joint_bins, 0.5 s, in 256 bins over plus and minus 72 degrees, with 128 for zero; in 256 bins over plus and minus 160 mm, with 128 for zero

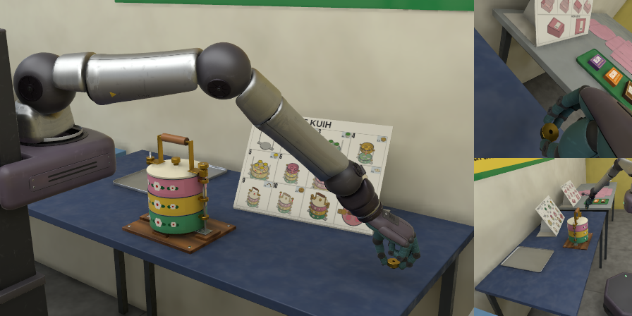R joints 65 85 31 58 85 -19 -95, 525 -530 65, 16 7 -99, 41 -91 0, 20, tips 15 29 124, 24 63 126, 6 65 125, -10 40 60, -21 39 54. Torso joints 835. Base. Camera -583 -958 659, 75 58 -30, 61 -79 -1

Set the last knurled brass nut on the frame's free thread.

122 97 133 177 105 99 190 15 128 128 128 128 128 128 128 128 128 128 129 127 127 130 126 128 128 128 128
